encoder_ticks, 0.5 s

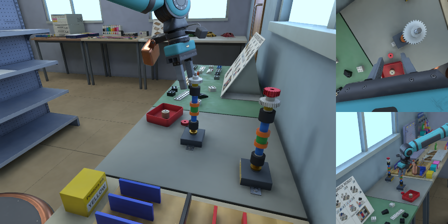R joints -44 11 96 -14 67 -115, 613 472 164, 24 -7 -97, -27 -96 0, 48. Camera 725 -127 351, -26 87 -43, 96 28 -2
1544,2170,3137,1894,2805,737,48

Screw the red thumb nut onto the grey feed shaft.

1564,2240,3177,2040,2767,669,48
